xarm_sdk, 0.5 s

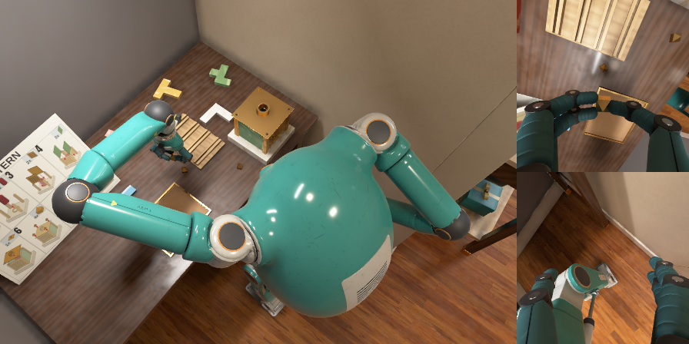R 37 -259 578, 40 -1 -91, -54 -81 -23, 126, tips 0 -75 146, 12 74 147, -12 74 147. L 423 150 940, 0 0 -100, -90 -44 0, 12, tips 0 15 129, 12 -14 131, -12 -14 131. Base. Camera -144 363 2012, 30 -31 -90, -68 -73 3
right.set_servo_cartesian([36.6, -258.6, 577.5, -166.1, -19.6, -38.4])
right.set_gripper_position(850)
right.move_thumb(0.0, -75.0, 145.6)
right.move_index(11.5, 73.7, 146.7)
right.move_middle(-11.5, 73.7, 146.7)
left.set_servo_cartesian([422.7, 149.7, 939.9, -179.8, 0.1, -63.6])
left.set_gripper_position(81)
left.move_thumb(0.0, 15.2, 128.9)
left.move_index(11.5, -13.9, 130.5)
left.move_middle(-11.5, -13.9, 130.5)
base.move(0.0, 0.0, 0.0)

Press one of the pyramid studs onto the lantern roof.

right.set_servo_cartesian([36.0, -258.8, 576.8, -166.1, -19.5, -38.4])
right.move_thumb(0.0, -74.9, 145.6)
right.move_index(11.5, 73.6, 146.8)
right.move_middle(-11.5, 73.6, 146.8)
left.set_servo_cartesian([416.3, 9.4, 971.2, -180.2, -0.2, -72.9])
left.set_gripper_position(0)
left.move_thumb(0.0, -1.2, 118.4)
left.move_index(11.5, 0.3, 122.9)
left.move_middle(-11.5, 1.2, 122.0)
